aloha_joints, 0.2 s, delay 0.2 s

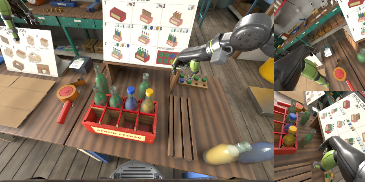R joints 117 63 -106 120 98 -54 11, 434 -175 276, 0 0 -100, 69 73 0, 25, tips 15 19 125, 15 75 126, 7 44 74, -10 40 66, -21 39 59. L joints 106 63 -70 87 81 -91 23, 522 387 416, 0 0 -100, -100 -1 0, 96, tips 15 12 123, 21 -106 124, 4 -106 125, -13 -107 122, -28 -104 102. Torso joints 458. Base. Head 0 52. Camera 98 0 600, 62 0 -78, 0 -100 0
[1.844, 1.103, -1.219, 1.519, 1.405, -1.581, 0.393, 1.00, 0.015, 0.012, 0.123, 0.021, -0.106, 0.124, 0.004, -0.106, 0.125, -0.013, -0.107, 0.122, -0.028, -0.104, 0.102, 2.034, 1.092, -1.856, 2.086, 1.707, -0.942, 0.189, 0.26, 0.015, 0.019, 0.125, 0.015, 0.075, 0.126, 0.007, 0.044, 0.074, -0.010, 0.040, 0.066, -0.021, 0.039, 0.059, 0.458, 0.000, 0.000, 0.000, 0.001, 0.901]

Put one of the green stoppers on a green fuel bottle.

[1.844, 1.103, -1.219, 1.518, 1.405, -1.580, 0.393, 1.00, 0.015, 0.012, 0.123, 0.021, -0.106, 0.124, 0.004, -0.106, 0.125, -0.013, -0.107, 0.122, -0.028, -0.104, 0.102, 1.968, 1.204, -1.914, 1.978, 1.554, -0.911, 0.258, 0.26, 0.015, 0.018, 0.125, 0.015, 0.075, 0.126, 0.006, 0.044, 0.074, -0.010, 0.040, 0.066, -0.021, 0.039, 0.059, 0.458, 0.000, 0.000, 0.000, -0.001, 0.899]
